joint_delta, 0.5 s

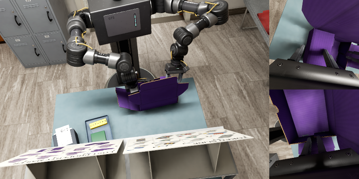R joints 107 7 -108 89 -66 17 -95, 538 -22 74, 1 15 -99, 100 -1 1, 19. L joints 109 41 -106 122 -62 -9 -7, 533 194 101, 37 -25 -89, -1 -97 26, 65. Torso joints 679. Base. Camera 1301 -113 1279, -55 6 -83, 23 97 -8

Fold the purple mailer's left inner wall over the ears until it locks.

R492497494494501499495502 L479435478484469460529486 B500500500
